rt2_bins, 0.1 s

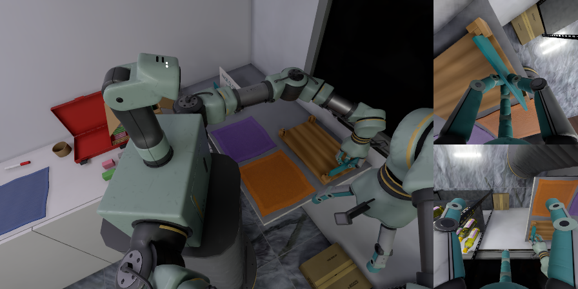R 444 -89 396, 0 0 -100, 0 100 0, 142, tips 0 -82 147, 71 41 147, -71 41 147. L 618 269 72, 1 -2 -100, 50 -87 2, 1, tips 0 11 146, 5 -5 146, -6 -4 146. Base. Camera 227 -265 851, -15 62 -77, 99 9 -12

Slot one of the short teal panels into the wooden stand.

0 128 128 128 128 128 128 0 128 128 128 128 128 128 128 128 128 127 128 126 128 128 128 255 127 137 134 137 122 135 121 123 134 128 128 128
